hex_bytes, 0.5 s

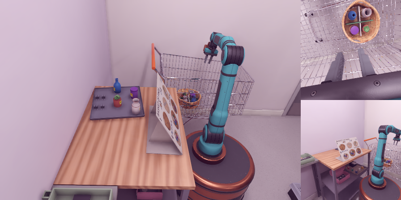R 538 747 1673, -14 99 -2, -99 -14 -4, 30. Base. Camera 1692, 2 58 82, 100 -3 0

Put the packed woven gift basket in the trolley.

done
